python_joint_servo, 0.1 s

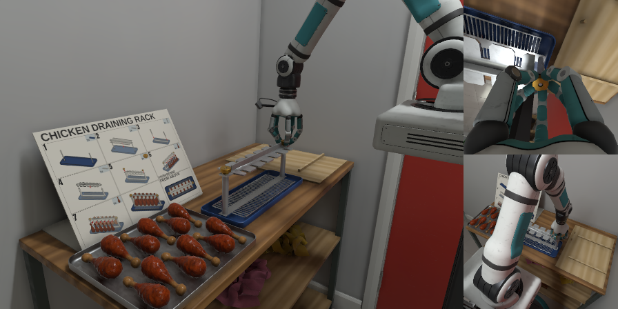R joints 5 28 119 0 33 121, 513 -40 934, 0 0 -100, -58 -81 0, 23, tips 0 -21 146, 17 -9 146, 13 14 146, -8 17 146, -19 -3 146. Torso joints 745. Base. Camera -10 964 1234, 57 -76 -30, -80 -60 2
arm.servo_j([0.090, 0.492, 2.077, -0.002, 0.569, 2.107])
arm.gripper.move(0.023)
arm.move_thumb(0.000, -0.021, 0.146)
arm.move_index(0.017, -0.009, 0.146)
arm.move_middle(0.013, 0.014, 0.146)
arm.move_ring(-0.008, 0.017, 0.146)
arm.move_little(-0.019, -0.003, 0.146)
torso.move(0.745)
base.move(0.000, 0.000, 0.000)

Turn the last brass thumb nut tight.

arm.servo_j([0.089, 0.492, 2.075, -0.004, 0.573, 2.262])
arm.gripper.move(0.007)
arm.move_thumb(0.000, -0.006, 0.138)
arm.move_index(-0.001, 0.002, 0.134)
arm.move_middle(-0.003, -0.001, 0.134)
arm.move_ring(-0.001, -0.003, 0.135)
arm.move_little(-0.001, -0.002, 0.136)
